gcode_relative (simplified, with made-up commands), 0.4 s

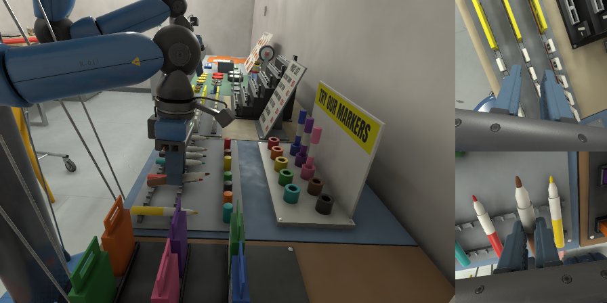R 367 -132 72, -4 -3 -100, -3 -100 3, 15. L 347 380 173, 22 38 -90, 87 -50 0, 27. Base. Camera 453 -544 346, 2 88 -47, 100 0 5

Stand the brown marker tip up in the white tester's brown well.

T1 G91 G1 X54.0 Y12.3 Z32.8 A-1.5 B-16.9 C-2.0 S0.0
M100 (base) -0.3 0.0 0.0
